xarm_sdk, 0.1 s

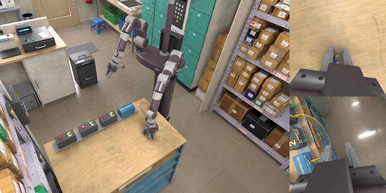R 478 -226 272, 43 -23 -87, -46 -89 0, 40. L 593 367 16, 19 24 -95, 77 -63 -1, 24. Base. Camera 1378 819 1358, -58 -41 -70, -62 78 5
right.set_servo_cartesian([478.1, -226.0, 271.5, 179.7, -29.3, -27.5])
right.set_gripper_position(360)
left.set_servo_cartesian([592.7, 367.0, 15.8, -179.5, -17.7, 50.6])
left.set_gripper_position(215)
base.move(0.0, 0.0, 0.0)

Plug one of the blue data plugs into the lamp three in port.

right.set_servo_cartesian([478.5, -225.9, 271.3, 179.8, -29.3, -27.6])
left.set_servo_cartesian([592.7, 367.1, 15.5, -179.5, -17.7, 50.6])
left.set_gripper_position(0)
base.move(0.1, 0.1, 0.0)
